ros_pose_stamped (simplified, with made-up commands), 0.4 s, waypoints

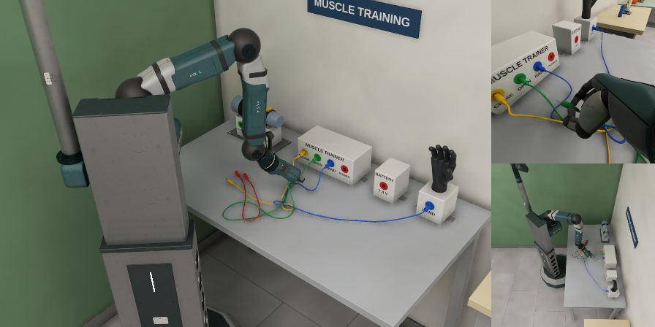R 248 -448 60, 61 -11 -79, -47 -85 -24, 1, tips 18 35 106, 18 57 108, 6 44 63. Base. Camera -1363 -349 1228, 83 3 -56, 0 -100 -6
pose: {position: {x: 0.2479, y: -0.4483, z: 0.0603}, orientation: {x: -0.906, y: 0.272, z: -0.324, w: 0.034}}
gripper: {position: 0.0007}
thumb: {thumb_x: 0.0178, thumb_y: 0.0348, thumb_z: 0.1059}
index: {index_x: 0.0185, index_y: 0.0565, index_z: 0.1079}
middle: {middle_x: 0.0062, middle_y: 0.0444, middle_z: 0.0628}
base: {forward: 0.0000, left: 0.0000, turn_left: 0.000}

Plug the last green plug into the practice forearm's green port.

pose: {position: {x: 0.3206, y: -0.3878, z: 0.0622}, orientation: {x: -0.879, y: 0.297, z: -0.359, w: 0.104}}
gripper: {position: 0.0000}
thumb: {thumb_x: 0.0184, thumb_y: 0.0381, thumb_z: 0.1047}
index: {index_x: 0.0193, index_y: 0.0520, index_z: 0.1054}
middle: {middle_x: 0.0062, middle_y: 0.0444, middle_z: 0.0630}
